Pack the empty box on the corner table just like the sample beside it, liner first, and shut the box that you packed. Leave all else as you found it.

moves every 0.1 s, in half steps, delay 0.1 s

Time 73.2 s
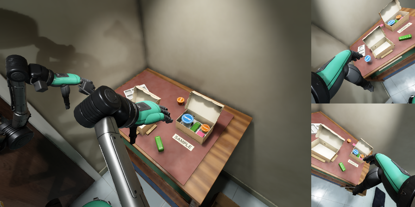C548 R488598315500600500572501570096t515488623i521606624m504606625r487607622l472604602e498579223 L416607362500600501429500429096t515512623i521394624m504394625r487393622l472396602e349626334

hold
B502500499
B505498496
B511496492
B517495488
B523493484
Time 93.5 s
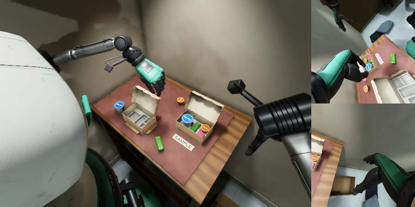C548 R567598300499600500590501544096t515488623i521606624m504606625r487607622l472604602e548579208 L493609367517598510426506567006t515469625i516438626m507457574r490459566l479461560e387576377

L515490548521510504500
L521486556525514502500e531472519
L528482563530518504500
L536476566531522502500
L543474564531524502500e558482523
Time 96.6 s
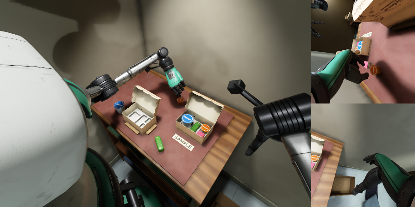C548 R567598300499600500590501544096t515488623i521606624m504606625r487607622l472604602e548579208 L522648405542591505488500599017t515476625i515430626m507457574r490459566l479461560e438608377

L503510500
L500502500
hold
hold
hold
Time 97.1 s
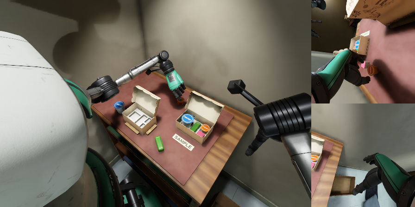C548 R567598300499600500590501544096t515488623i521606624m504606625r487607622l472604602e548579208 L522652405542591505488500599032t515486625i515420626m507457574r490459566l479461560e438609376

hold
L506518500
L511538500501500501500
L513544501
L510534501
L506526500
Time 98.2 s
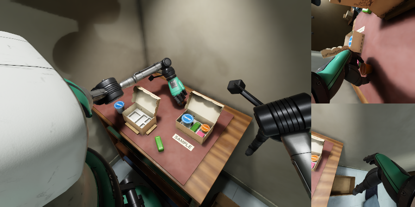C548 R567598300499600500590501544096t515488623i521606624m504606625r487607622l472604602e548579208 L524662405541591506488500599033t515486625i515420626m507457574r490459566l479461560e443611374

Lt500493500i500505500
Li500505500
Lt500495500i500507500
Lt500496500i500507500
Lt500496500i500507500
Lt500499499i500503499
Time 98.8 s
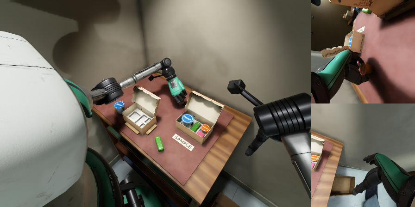C548 R567598300499600500590501544096t515488623i521606624m504606625r487607622l472604602e548579208 L524662405541591506488499599021t515479625i515428626m507457574r490459566l479461560e443611374

Lt501494498i501507498m500500499r500500499l500499498
Lt501493498i501507498m500500497r500500497l500500497
hold
Lt500493499m500500497r500500497l501500497
Lm500500497r500500497
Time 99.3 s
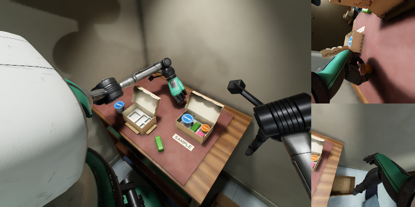C548 R567598300499600500590501544096t515488623i521606624m504606625r487607622l472604602e548579208 L524662405541591506488499599019t515478624i515430625m507457571r490460563l479461557e443611374

Lm500500497l501499498
L500496500m500500497r500500497l500499498
L496480499499500499500
L490458499m500499498r500499498l500499498
L474432492497498494500
L460412484496498490500
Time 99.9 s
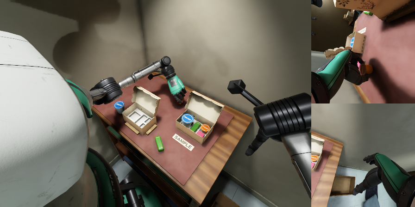C548 R567598300499600500590501544096t515488623i521606624m504606625r487607622l472604602e548579208 L524658405542591505488500599019t515478624i515430625m507456567r490459559l479460554e441610375

L443402473496500490500
L436398463496500490500
L431400456496498490500
L430404452496498490500
L427410449494500492500
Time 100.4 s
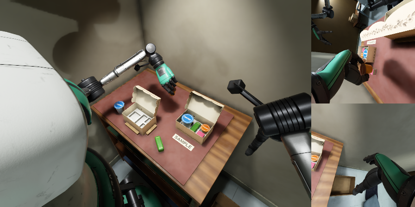C548 R567598300499600500590501544096t515488623i521606624m504606625r487607622l472604602e548579208 L510633397550587504486503599020t515478624i515430625m507456566r490459559l479459553e419609377

L421416446494500492500
L414428442493500490500
L410444441494500489500
L414474448494500492500
L422506455494500492500e447540432
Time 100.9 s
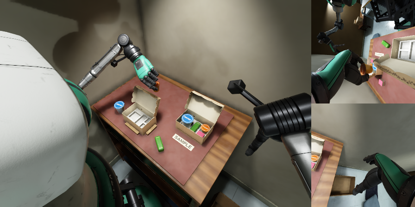C548 R567598300499600500590501544096t515488623i521606624m504606625r487607622l472604602e548579208 L489613382558582501486508599020t515478624i515430625m507456566r490459559l479459553e400612369

L436546466494500492500e442534425
L449576473494500492500e449536417
L469602481496500493500e468538418
L487612487496498493500e482532430
L500600492497498494500
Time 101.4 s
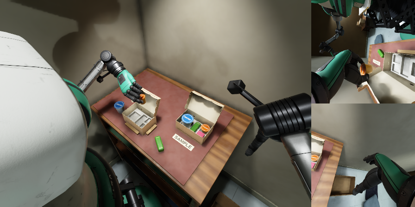C548 R567598299499600500590501544096t515488623i521606624m504606625r487607622l472604602e548579208 L474626374564577499487513598020t515478624i515430625m507456566r490459559l479459553e388623349

L504578496499500496500
L504544499
L501518501
hold
L500500500
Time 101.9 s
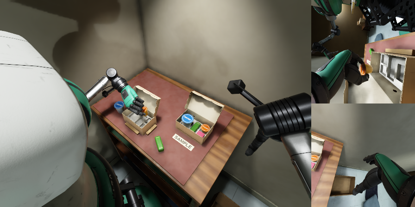C548 R567598300499600500590501544096t515488623i521606624m504606625r487607622l472604602e548579208 L475643373566575498487515598020t515478624i515430625m507456566r490459559l479459553e387626341

hold
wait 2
L503524497503498491500
L507548496505498483500
L510562496504498484500
L510558498t502494499i500506499m500500499r499499499
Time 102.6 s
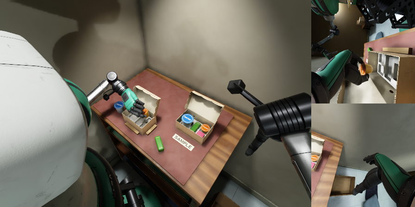C548 R567598300499600500590501544096t515488623i521606624m504606625r487607622l472604602e548579208 L476648372571571499487514598020t515478624i515430625m507456566r490459559l479459553e387628337

L507546501
L506532500
L503522500
L503518500t500495499i501505499
L501512501t500498500i500502500
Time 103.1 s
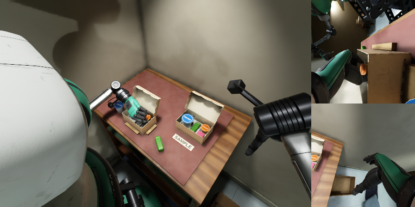C548 R567598300499600500590501544096t515488623i521606624m504606625r487607622l472604602e548579208 L478659372573568500487514598020t516478624i515430625m507456565r490458558l479459553e389630335

Lt500501500i500499500
Lt500501500i500499500
Lt500502500i500498500
Lt500502500i500498500
Lt500504500i500496500
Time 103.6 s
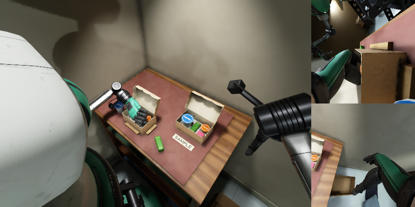C548 R567598300499600500590501544096t515488623i521606624m504606625r487607622l472604602e548579208 L478661372573569500487514598022t516479624i515428626m507456565r490458558l479459553e389631335

Lt500503500i500497500
Lt500501500
hold
hold
hold
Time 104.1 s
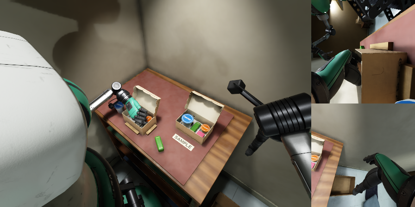C548 R567598300499600500590501544096t515488623i521606624m504606625r487607622l472604602e548579208 L478661372573569500487513598027t516482624i515425626m507456565r490458558l479459553e389631335

L497482500
L493460499
L489432497499500504500i500499500m500500501r500500501l500500501
L489410497494498509500m500501505r500500502l500500502
L499388496490492519500t499500500m500500506l500500503
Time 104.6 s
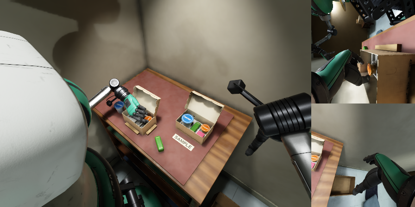C548 R567598300499600500590501544096t515488623i521606624m504606625r487607622l472604602e548579208 L477653372572569500487514598027t516482624i515425626m507456565r490458558l479459553e388629336

L513376496483488529500m500500506r500500502l500500503
L535374498482486533500m500500505r500500502e520462594
L554380505482486533500l500500502e536448613
L575392514485486530500r500500502e553432624
L588408524485486527500t500501500r500500502e561414621
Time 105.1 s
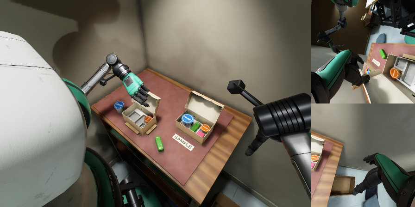C548 R567598299499600500590501544096t515488623i521606624m504606625r487607622l472604602e548579208 L482623371554584497473521594027t515482624i515424626m507456574r490458562l478459557e391621355

L588434530489488523500r500500502l500501501
L581456534490490519500r500500502
L577470536493490516500
L574482541495490514500r500501501l501500501
L574492544495490514500r500501501l501500501e589490523
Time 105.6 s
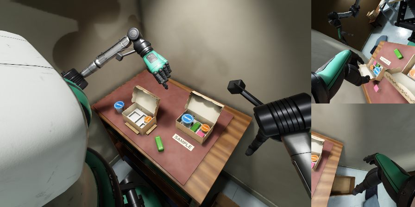C548 R567598300499600500590501544096t515488623i521606624m504606625r487607622l472604602e548579208 L503607379535593493459522588028t515483624i515424626m507456574r490458565l478460558e407598380

L577500544495490514500e606512511
L590514548495490517500r500501501l500501501
L604530556496488521500
L604552554495486526500
L595572548496486527500l501500500
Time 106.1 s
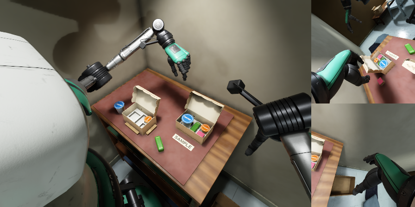C548 R567598300500600500590501544096t515488623i521606624m504606625r487607622l472604602e548579208 L523609392520597490447520582028t515483624i515424626m507456574r490460566l478461560e436596383

L576586537498486525500
L556592523499488524500
L540600511499488521500
L523604500500488520500
L510608490502490521500
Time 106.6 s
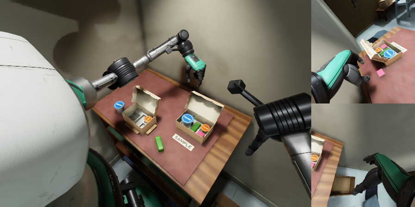C548 R567598300499600500590501544096t515488623i521606624m504606625r487607622l472604602e548579208 L540630401499599485433510574028t515483624i515424626m507456574r490460566l479461560e464589375

L497596483502492518500
L491576480500492514500
L490548487500496508500
L497520494
hold
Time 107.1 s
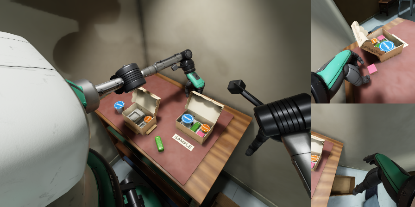C548 R567598300499600500590501544096t515488623i521606624m504606625r487607622l472604602e548579208 L539652397486598484427500569028t515483624i515424626m507456574r490460566l479461560e470592369

hold
hold
hold
hold
L497518489
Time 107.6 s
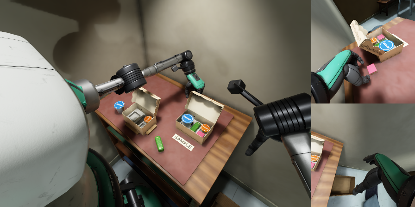C548 R567598300499600500590501544096t515488623i521606624m504606625r487607622l472604602e548579208 L539653397486598485427500569028t515483624i515424626m507456574r490460566l479461560e471592369

L494536480
L493542482
L493532487
L493524490
L493520493
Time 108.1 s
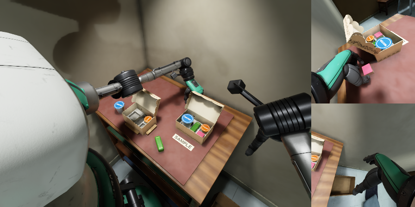C548 R567598300499600500590501544096t515488623i521606624m504606625r487607622l472604602e548579208 L538661393486598485428500569028t515483624i515424626m507456574r490460566l479461560e466599369

L496510496
hold
hold
Lt500497500i500504500
Lt500495500i500506500
hold
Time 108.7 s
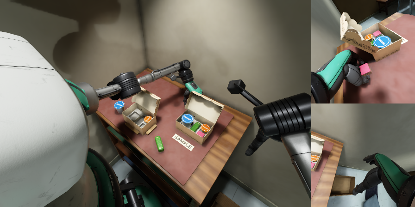C548 R567598300499600500590501544096t515488623i521606624m504606625r487607622l472604602e548579208 L537663393486598485427500569027t515483624i515424626m507456574r490460566l479461560e465601369

Lt500496500i500506500
Lt500497500i500506500
Lt500497500i500506500
Lt500499500i501503499
Lt500494499i501506498m500500498r500500498l500500498
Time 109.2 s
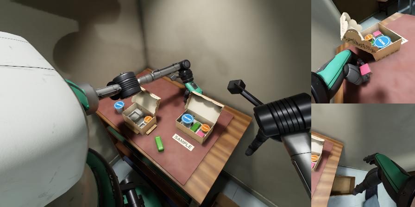C548 R567598300499600500590501544096t515488623i521606624m504606625r487607622l472604602e548579208 L537663393486598485427500569019t515478624i515432626m507457574r490460566l479461560e465601369

Lm500500497r500500497
Lt500493499i500506499l500500497
Lm500500497r500500497
Lm500500497r500500497l501499498
Lm500500497l501499498
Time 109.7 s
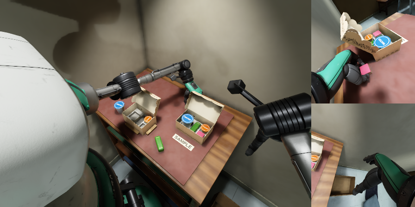C548 R567598300499600500590501544096t515488623i521606624m504606625r487607622l472604602e548579208 L537663393486598485427500569017t515477624i515433625m507456571r490460563l479461557e465601369

L500498500
L506480506m500500498r500499498l500499498
L512456514500500497500
L516422527497500494500
L510398535493500490500
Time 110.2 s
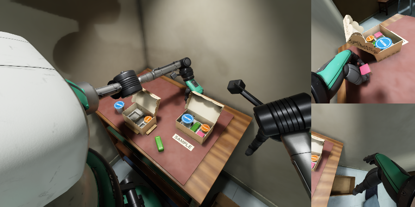C548 R567598300499600500590501544096t515488623i521606624m504606625r487607622l472604602e548579208 L538658394487598485427501569017t515477624i515433625m507456567r490459560l479459554e466599370

L493380535493500487500
L469378534493498487500
L442384525493498487500e416510547
L421394513493500487500
L402410494493500490500
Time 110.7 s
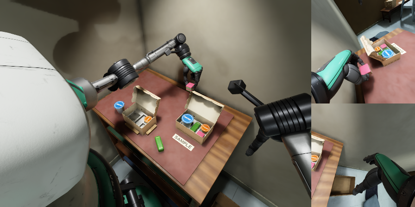C548 R567598300499600500590501544096t515488623i521606624m504606625r487607622l472604602e548579208 L535629402497598479427513568017t515477624i515433625m507456567r490459559l479459554e459592377

L391424478493500490500
L385442458491500492500
L386456445493498493500e350506508
L402474441493498496500e359482502
L420488442493500496500e380478492
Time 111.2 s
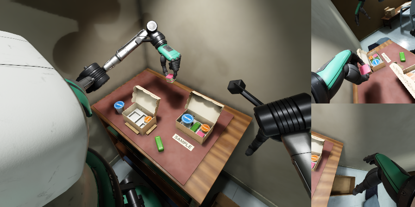C548 R567598300499600500590501544096t515488623i521606624m504606625r487607622l472604602e548579208 L508611396507597475428522566017t515477624i515433625m507456567r490459559l479459554e425597383

L434498442493502496500e412506479
L437512439494502494500e430542463
L434526436494500494500e438568446
L427538435494500494500
L423558436493500493500
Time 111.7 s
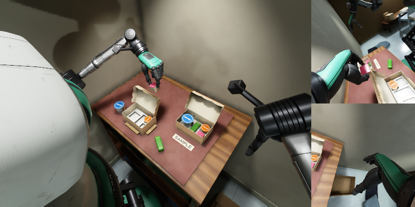C548 R567598299499600500590501544096t515488623i521606624m504606625r487607622l472604602e548579208 L490611380512595471430528566017t515477624i515433625m507456567r490459559l479459554e401602376

L421582440493498493500
L431602453493498493500
L446608467494500492500
L466596481
L484572490497500497500
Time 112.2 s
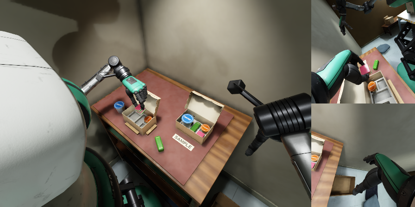C548 R567598299499600500590501544096t515488623i521606624m504606625r487607622l472604602e548579208 L472633367519592467432537563017t515477624i515433625m507456567r490459559l479459554e387621351

L496540496
L499516499
hold
L500500500
hold
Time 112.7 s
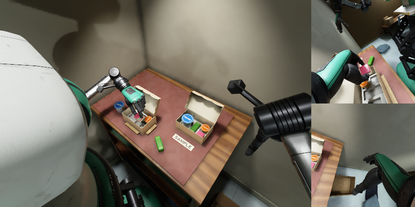C548 R567598300499600500590501544096t515488623i521606624m504606625r487607622l472604602e548579208 L470643365520592466432539563017t515477624i515433625m507456567r490459559l479459554e386623345

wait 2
L500524494506500497500
L498548490511502494500e488504478
L500560492508502494500
L503554500
L503542503
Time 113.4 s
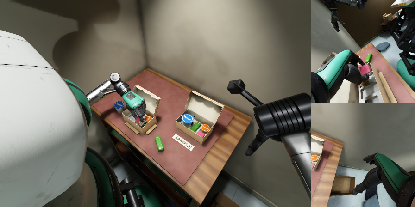C548 R567598299499600500590501544096t515488623i521606624m504606625r487607622l472604602e548579208 L470651364523593470434537565017t515477624i515433625m507456567r490459559l479459554e384624342

L503530503
L501522501
L500518500t501495499i501504499
L500512500t500498500i500501500
Lt500501500i500499500
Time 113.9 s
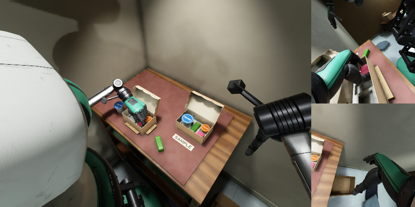C548 R567598300499600500590501544096t515488623i521606624m504606625r487607622l472604602e548579208 L470659365523593470434537565017t515477624i515433625m507456567r490459559l479459554e386625341

L500500500t500502500i500499500
Lt500502500i500498500
Lt500502500i500498500
Lt500503500i500496500
Lt500502500i500497500
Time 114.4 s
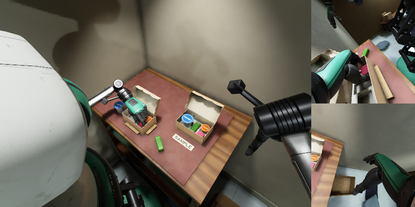C548 R567598300499600500590501544096t515488623i521606624m504606625r487607622l472604602e548579208 L471660365523593470434537565021t515479624i515430626m507456567r490459559l479459554e386626341

Lt500501500i500497500m500500502r500500502l500501501
Lt500499500m500500504r500500503
Lm499500506r500500504l500501502
hold
Lm499500503r500500502l500500502
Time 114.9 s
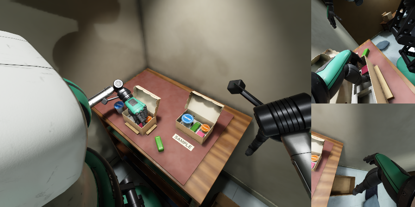C548 R567598300499600500590501544096t515488623i521606624m504606625r487607622l472604602e548579208 L471660365523593470434537565024t515481624i515426626m506457572r490459563l478460555e386626341

Lm500500502r500500502
Ll500500502
L500496500r500500502
L499480499l500500502
L497458497
L496436496
L498422493500496503500
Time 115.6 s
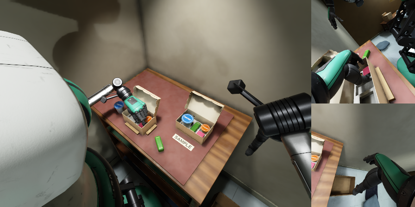C548 R567598300499600500590501544096t515488623i521606624m504606625r487607622l472604602e548579208 L470656364523593470434537565024t515480624i515426626m506457574r490459566l478460559e385625342

L512428479499482510500l501501501
L533446463495468517500
L561476451493456521500
L581502448495448526500
L583526444495440528500
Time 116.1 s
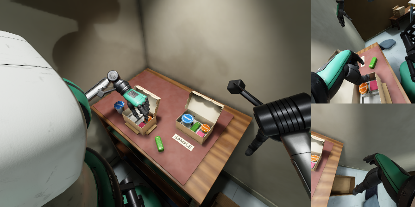C548 R567598299499600500590501544096t515488623i521606624m504606625r487607622l472604602e548579208 L477641358519594473419530549024t515480624i515426626m506457574r490459566l479461560e383624341

L571540441496434530500
L550540445499434527500
L532532458500436525500e512524464
L515522476502444521500e516526463
L510516490502456516500
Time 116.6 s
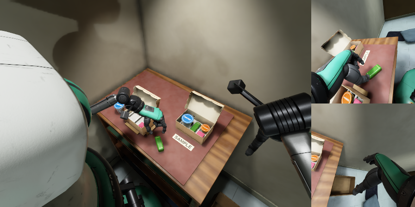C548 R567598300499600500590501544096t515488623i521606624m504606625r487607622l472604602e548579208 L492650345508597478400507496024t515480624i515426626m506457574r490459566l479461560e385627337

L504512496500476508500
L501506499
L500502500501498501500
hold
L500500500
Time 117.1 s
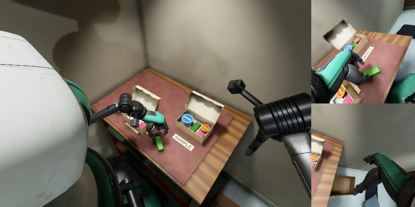C548 R567598300499600500590501544096t515488623i521606624m504606625r487607622l472604602e548579208 L493652343505598479403500476024t515480624i515426626m506457574r490459566l479461560e388630333

hold
hold
L496520493500502500500
L494542486
L494548486
L498540490
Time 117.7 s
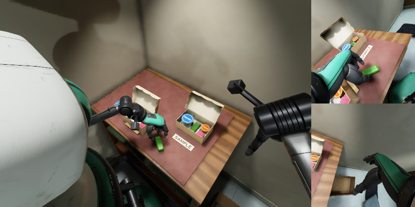C548 R567598300499600500590501544096t515488623i521606624m504606625r487607622l472604602e548579208 L493655342505598480403500476024t515480624i515426626m506457574r490459566l479461560e386630331

L500534497
L501526499
L500514500
hold
hold
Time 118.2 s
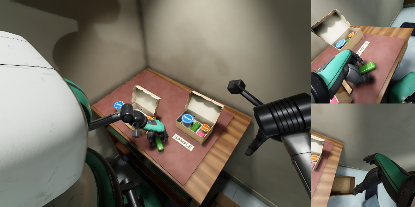C548 R567598300499600500590501544096t515488623i521606624m504606625r487607622l472604602e548579208 L492665341505598480403500476024t515480624i515426626m506457574r490459566l479461560e385629329

Lt500497500i500504500
Lt500495500i500506500
Lt500495500i500507500
Lt500495500i500507500
Lt500496500i500507500
Lt500496500i501507500
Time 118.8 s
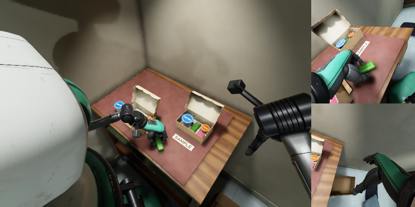C548 R567598300499600500590501544096t515488623i521606624m504606625r487607622l472604602e548579208 L492665341505598480403500476015t515475624i515433626m506457574r490459566l479461560e384629329

Lt500497499i501504498
Lt500495499i501505498m500500498r500500498l500500498
Li500504498m500500497r500500497l500500497
hold
Lm500500497r500500497l500499498
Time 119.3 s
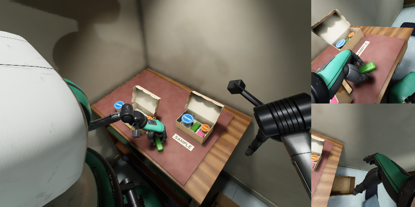C548 R567598300499600500590501544096t515488623i521606624m504606625r487607622l472604602e548579208 L492665341505598480403500476013t515474625i516436625m506456573r490459565l479461558e384629329

hold
hold
L499480501500502500500m500500498r500499498l500500499
L497460506500508497500
L490438524504524490500
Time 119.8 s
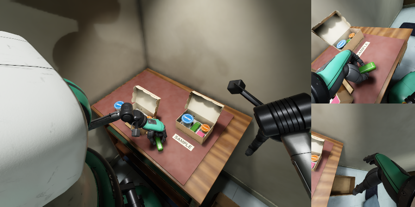C548 R567598300499600500590501544096t515488623i521606624m504606625r487607622l472604602e548579208 L492662341505598480403500477012t515473624i515436625m506456569r490459561l478460556e385629329

L482424541507540484500e483466558
L470414557510550481500e480460558
L457412564510552481500e481464546
L443416567512554481500e485470530
L433426566514554483500e490480519
